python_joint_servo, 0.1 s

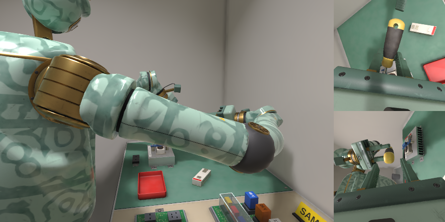R joints 71 39 -61 66 -65 98 -53, 544 -136 196, -23 96 -18, 45 -6 -89, 51. L joints 70 10 -59 109 82 -123 -138, 516 -29 181, 48 -26 -84, -86 -31 -40, 30. Torso joints 282. Base. Camera -23 -586 388, 64 74 -19, 75 -66 -3
right.servo_j([1.239, 0.677, -1.061, 1.160, -1.133, 1.718, -0.929])
right.gripper.move(0.051)
left.servo_j([1.228, 0.180, -1.027, 1.895, 1.436, -2.152, -2.416])
left.gripper.move(0.030)
torso.move(0.282)
base.move(0.000, 0.000, 0.000)

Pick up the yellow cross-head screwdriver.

right.servo_j([1.208, 0.643, -1.053, 1.236, -1.125, 1.609, -0.842])
left.servo_j([1.229, 0.180, -1.027, 1.895, 1.437, -2.153, -2.415])
left.gripper.move(0.000)
